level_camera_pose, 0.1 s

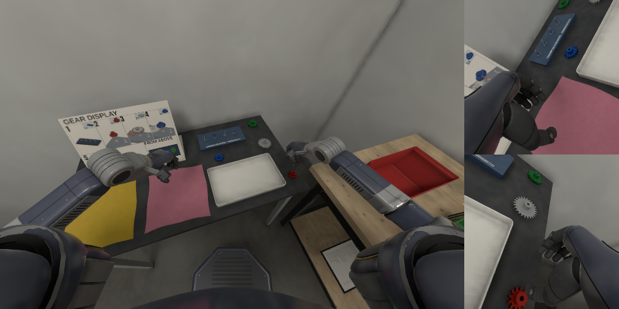R 276 585 416, 0 100 0, -12 0 99, 52, tips 15 13 124, 21 80 125, 4 80 125, -12 81 122, -28 83 109. L -229 503 295, 0 100 0, -25 0 -97, 46, tips 15 -16 124, 21 -77 125, 4 -77 125, -12 -78 122, -28 -80 109. Base. Head 0 53. Camera 668, 0 80 60, 100 0 0
R569646354500600500488500599052t500500500i500500500m500500500r500500500l500500500 L443626324500600500475500403046t500500500i500500500m500500500r500500500l500500500 B500500500 E500500

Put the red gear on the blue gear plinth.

R572646348500600500477500597052r500499500l500501500 Ll500501500
